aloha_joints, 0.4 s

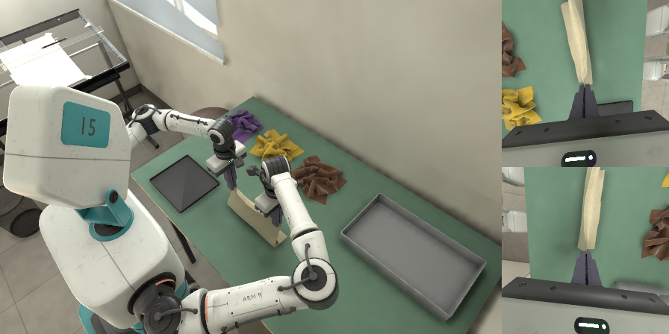R joints 104 37 -95 101 -78 92 -27, 451 -152 133, 0 0 -100, 100 1 0, 2. L joints 92 23 -81 96 93 -100 -16, 447 65 126, 0 0 -100, -100 -1 0, 2. Torso joints 275. Base. Camera 82 -532 1025, 40 52 -76, 74 -67 -7
[1.604, 0.398, -1.406, 1.668, 1.623, -1.742, -0.288, 0.02, 1.810, 0.647, -1.651, 1.764, -1.366, 1.599, -0.465, 0.02, 0.275, 0.000, 0.000, 0.000]

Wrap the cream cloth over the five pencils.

[1.586, 0.361, -1.421, 1.531, 1.579, -1.723, -0.392, 0.00, 1.773, 0.590, -1.662, 1.615, -1.402, 1.584, -0.558, 0.00, 0.275, 0.000, 0.000, 0.000]
